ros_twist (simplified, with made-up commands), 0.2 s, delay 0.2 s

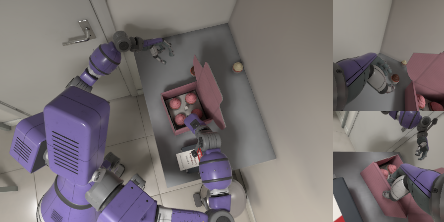R 493 -170 80, 25 -5 -97, 19 98 -1, 6, tips 18 34 124, 25 56 127, 6 52 124, -10 43 55. L 648 110 167, 0 -77 -64, -100 0 0, 34, tips 15 -22 124, 24 -71 125, 6 -71 125, -10 -40 66. Base. Camera 230 -224 1250, 20 16 -97, 63 -78 0

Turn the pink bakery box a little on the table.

right_twist: {linear: {x: 0.001, y: -0.003, z: 0.000}, angular: {x: -0.01, y: 0.00, z: 0.04}}
right_gripper: {position: 0.000}
right_thumb: {thumb_x: 0.013, thumb_y: -0.047, thumb_z: 0.016}
right_index: {index_x: 0.013, index_y: 0.043, index_z: 0.019}
right_middle: {middle_x: 0.001, middle_y: 0.008, middle_z: 0.004}
right_ring: {ring_x: 0.000, ring_y: 0.000, ring_z: 0.000}
left_twist: {linear: {x: 0.000, y: 0.000, z: 0.000}, angular: {x: 0.00, y: 0.00, z: 0.00}}
left_gripper: {position: 0.034}
left_thumb: {thumb_x: 0.000, thumb_y: 0.000, thumb_z: 0.000}
left_index: {index_x: 0.000, index_y: 0.000, index_z: 0.000}
left_middle: {middle_x: 0.000, middle_y: 0.000, middle_z: 0.000}
left_ring: {ring_x: 0.000, ring_y: 0.000, ring_z: 0.000}
cmd_vel: {linear: {x: 0.000, y: 0.000}, angular: {z: 0.00}}
